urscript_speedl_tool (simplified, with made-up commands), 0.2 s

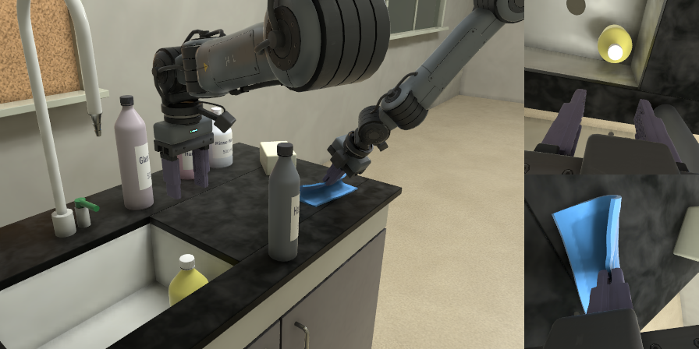R 178 451 1048, -37 83 43, -54 -56 63, 2. L -135 324 725, 0 100 0, 64 0 77, 55. Base. Camera 503, 0 39 92, 100 0 0

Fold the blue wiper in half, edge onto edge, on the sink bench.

right: speedl(in_tool([-0.002, -0.104, -0.010, -0.48, 0.02, 0.00]), a=5)
right: rq_move(254)
left: speedl(in_tool([0.000, 0.000, 0.000, 0.00, 0.00, 0.00]), a=5)
left: rq_move(106)
set_base([0.000, 0.000, 0.00])
